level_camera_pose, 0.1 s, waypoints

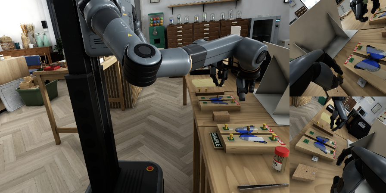R 355 299 697, 1 100 -1, 46 0 89, 16, tips 17 24 108, 26 69 109, 6 43 74, -13 40 66. L 364 316 954, 6 100 -4, -85 7 53, 0, tips 16 -36 123, 24 -55 125, 6 -44 69, -13 -41 61. Base. Camera 395, -3 35 94, 100 8 0
R589575424501600499546500589016t500500500i500500500m500500500r500500500 L591579489506600496415507553000t500500500i500500500m500500500r500500500 B500500500

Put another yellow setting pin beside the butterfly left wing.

R589575424500600499545500589017 L593579482505600494416508553000t502497499i500504499m500500501
